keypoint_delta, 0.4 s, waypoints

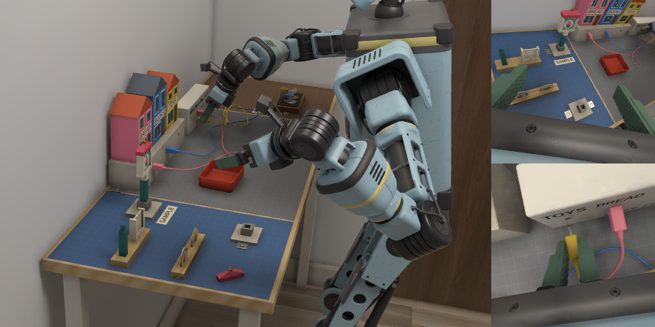R -76 779 1955, -47 88 10, 22 1 97, 13. L 35 562 1237, -56 50 66, 71 -12 69, 110. Base. Camera 836, 3 43 90, 100 -7 0

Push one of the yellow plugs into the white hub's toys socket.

R489499504502500514496500489 L500500500 B500500500
